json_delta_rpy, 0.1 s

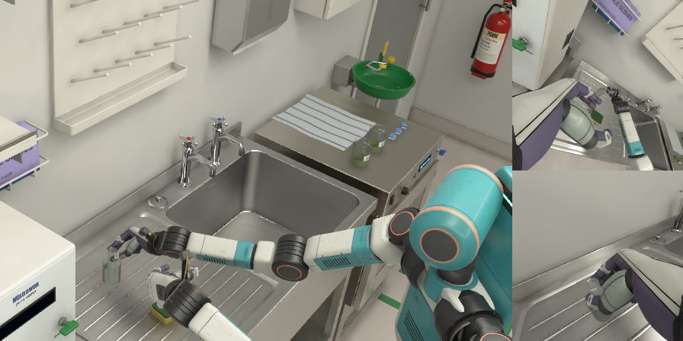R 682 -602 104, 76 2 -65, 2 -100 -1, 21, tips 15 26 123, 23 62 123, 6 63 123, -7 28 64, -17 30 57. L 571 -194 397, -55 -76 -34, -82 41 40, 52, tips 15 -14 122, 24 -81 123, 6 -81 123, -8 -31 78, -18 -32 70. Camera 814 1018 1511, -25 -79 -55, -97 21 13

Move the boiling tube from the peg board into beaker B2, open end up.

{"right": {"position": {"x": 0.1, "y": 0.1, "z": 0.4}, "grip": 0.08, "thumb": {"thumb_x": 0.9, "thumb_y": -6.2, "thumb_z": 2.0}, "index": {"index_x": 0.4, "index_y": 2.4, "index_z": 0.5}, "middle": {"middle_x": -0.3, "middle_y": 4.0, "middle_z": 1.9}, "ring": {"ring_x": 0.7, "ring_y": -0.1, "ring_z": 1.3}}, "left": {"position": {"x": 0.0, "y": 0.2, "z": 0.0}}}
